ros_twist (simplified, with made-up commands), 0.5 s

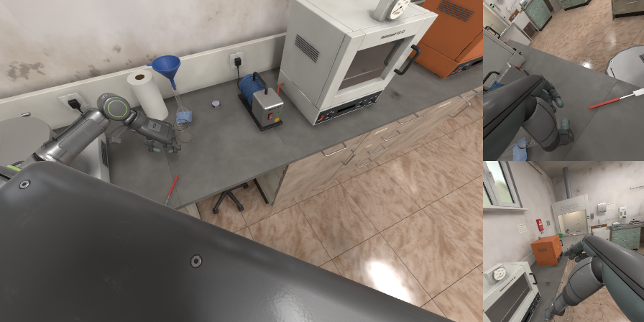R 613 -431 603, 72 33 -61, 59 -76 29, 114, tips 18 -13 147, 25 124 148, 5 125 149, -15 125 145, -33 123 122. L 427 468 111, -2 16 -99, -39 91 15, 13, tips 21 -33 128, 21 -76 129, 7 -52 88, -12 -47 78, -25 -47 71. Camera 119 25 752, 50 19 -85, 36 -93 0

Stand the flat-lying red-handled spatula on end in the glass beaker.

right_twist: {linear: {x: 0.001, y: 0.000, z: 0.000}, angular: {x: 0.00, y: 0.00, z: 0.00}}
right_gripper: {position: 0.114}
right_thumb: {thumb_x: 0.000, thumb_y: 0.000, thumb_z: 0.000}
right_index: {index_x: 0.000, index_y: 0.000, index_z: 0.000}
right_middle: {middle_x: 0.000, middle_y: 0.000, middle_z: 0.000}
right_ring: {ring_x: 0.000, ring_y: 0.000, ring_z: 0.000}
right_little: {little_x: 0.000, little_y: 0.000, little_z: 0.000}
left_twist: {linear: {x: -0.055, y: -0.050, z: -0.099}, angular: {x: -0.34, y: 0.48, z: -0.32}}
left_gripper: {position: 0.013}
left_thumb: {thumb_x: 0.000, thumb_y: 0.001, thumb_z: 0.002}
left_index: {index_x: 0.001, index_y: -0.006, index_z: 0.002}
left_middle: {middle_x: 0.000, middle_y: 0.002, middle_z: 0.003}
left_ring: {ring_x: 0.000, ring_y: 0.001, ring_z: 0.004}
left_little: {little_x: 0.000, little_y: 0.002, little_z: 0.001}
